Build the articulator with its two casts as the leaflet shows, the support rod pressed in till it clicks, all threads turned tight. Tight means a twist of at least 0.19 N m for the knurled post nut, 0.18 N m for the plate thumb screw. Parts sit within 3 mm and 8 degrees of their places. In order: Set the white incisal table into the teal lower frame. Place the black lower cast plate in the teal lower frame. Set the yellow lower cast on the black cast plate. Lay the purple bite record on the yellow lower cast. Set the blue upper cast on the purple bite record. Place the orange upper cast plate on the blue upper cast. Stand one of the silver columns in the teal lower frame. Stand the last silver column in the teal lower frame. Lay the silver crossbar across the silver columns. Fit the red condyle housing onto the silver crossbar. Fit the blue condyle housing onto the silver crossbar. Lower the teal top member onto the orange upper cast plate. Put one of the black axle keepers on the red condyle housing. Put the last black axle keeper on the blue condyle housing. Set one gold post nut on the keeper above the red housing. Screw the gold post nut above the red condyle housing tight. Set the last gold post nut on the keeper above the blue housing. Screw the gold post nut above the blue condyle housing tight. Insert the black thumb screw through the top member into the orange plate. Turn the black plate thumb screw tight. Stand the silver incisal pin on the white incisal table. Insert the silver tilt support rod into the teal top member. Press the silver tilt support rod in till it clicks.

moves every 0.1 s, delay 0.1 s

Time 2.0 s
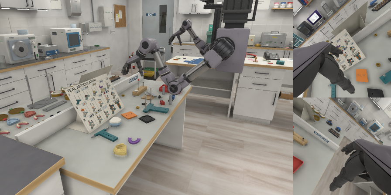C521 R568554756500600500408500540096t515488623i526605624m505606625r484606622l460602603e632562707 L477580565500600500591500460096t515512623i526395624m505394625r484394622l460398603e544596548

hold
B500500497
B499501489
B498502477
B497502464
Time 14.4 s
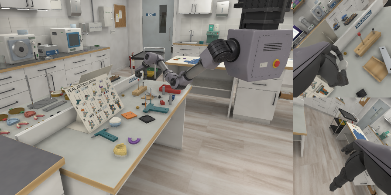C521 R736554692500600500464500593096t515488623i526605624m505606625r484606622l460602603e747562612 L489611629500600500578500437016t515475608i523433610m505456566r488458559l472460554e553593553

L500500500 B436500499
B441500500
B446500500
B454500499
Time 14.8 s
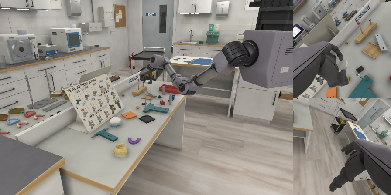C521 R746554665500600500464500593096t515488623i526605624m505606625r484606622l460602603e756562588 L500611603500600500578500437016t515475608i523433610m505456566r488458559l472460554e562593529

B464500499
B474500500
B486500500
hold
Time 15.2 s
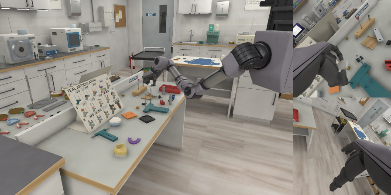C521 R750554657500600500464500593096t515488623i526605624m505606625r484606622l460602603e761562577 L503611594500600500578501437016t515475608i523433610m505456566r488458559l472460554e566593518

hold
hold
hold
hold
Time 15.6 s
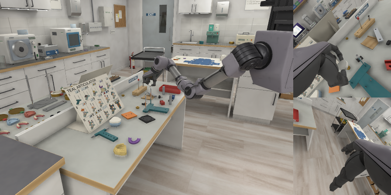C521 R750554657500600500464500593096t515488623i526605624m505606625r484606622l460602603e761562577 L503611595500600500578500437016t515475608i523433610m505456566r488458559l472460554e566593518

hold
L506506498501501501500
L513513495502503502500
L521523491504505503500
L526528490505507505500
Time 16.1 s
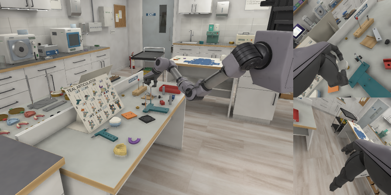C521 R750554657500600500464500593096t515488623i526605624m505606625r484606622l460602603e761562577 L508615593497600503575505434016t515475608i523433610m505456566r488458559l472460554e570599513

L534537487506509506500i500504498
L539543485507510506500
L540545484508510506500t501497499
L538544485508510506500i499505498m500500499l500500499
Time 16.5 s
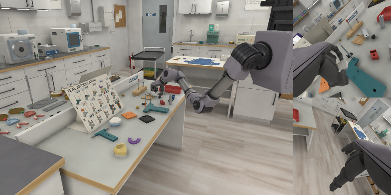C521 R750554657500600500464500593096t515488623i526605624m505606625r484606622l460602603e761562577 L521630588490599512566516426016t515475608i523433609m505456566r488458559l472460554e583613496

L529541489506507505500t501496499m500500498r500500499
L519537493504505503500t501495499i499506498r500499498l500500498
L509530497t501497499i500504498
L503522498t501498500i500503499l500500499
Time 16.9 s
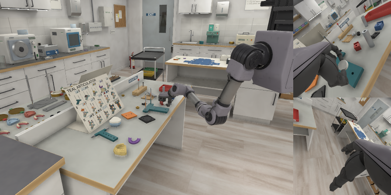C521 R750554657500600500464500593096t515488623i526605624m505606625r484606622l460602603e761562577 L532647585485597521557526422016t516475608i523434609m505456565r488458558l472460552e593618486

L500511500m500500501r500501501l500500501
Lm500500502r500501502
Ll500500502
hold
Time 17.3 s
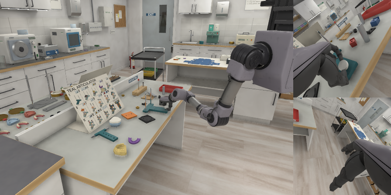C521 R750554657500600500464500593096t515488623i526605624m505606625r484606622l460602603e761562577 L532651584485597521557526422017t516476609i523434609m505456566r488458559l472461553e593619485

hold
hold
L499499501
hold
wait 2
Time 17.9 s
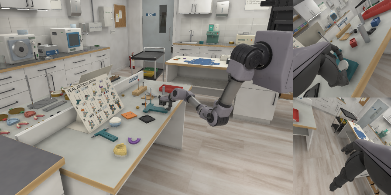C521 R750554657500600500464500593096t515488623i526605624m505606625r484606622l460602603e761562577 L532651585485597521557526422017t516476609i523434609m505456566r488458559l472460554e593618486

L500502500499500501500
L500503499
L501503499499500501500
L501502499
L501502499
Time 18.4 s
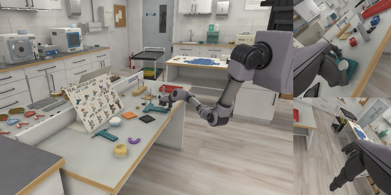C521 R750554657500600500464500593096t515488623i526605624m505606625r484606622l460602603e761562577 L532652584484597520557525422017t516476609i523434609m505456566r488458559l472460554e594619486

L501501498
L501501498499500499500
L501502500497500497500
L499502502493500495500
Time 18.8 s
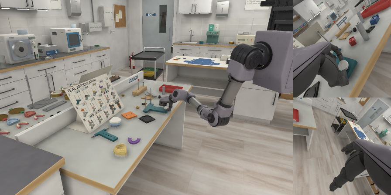C521 R750554657500600500464500593096t515488623i526605624m505606625r484606622l460602603e761562577 L532652584485597518557523421017t516476609i523434609m505456566r488458559l472460554e594618486

L498502502490500493500
L497502503487500491500
L497502504487500491500
L498500503491500494500t500496498
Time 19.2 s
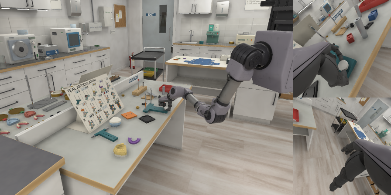C521 R750554657500600500464500593096t515488623i526605624m505606625r484606622l460602603e761562577 L532653584496600504559506419017t516476609i523434609m505456566r488458559l472460554e589615495

Li500504499
Lt500495498m500500499r500500499l500500499
Lt500497499i500503499
L500501500
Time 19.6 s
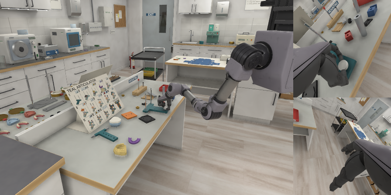C521 R750554657500600500464500593096t515488623i526605624m505606625r484606622l460602603e761562577 L532653584499600498559499419016t515475608i523433610m505456566r488458559l472460553e588614497

L500503500501500500500m500500501r500500501
L501505499l500501501
L501504499501500500500
L500502500
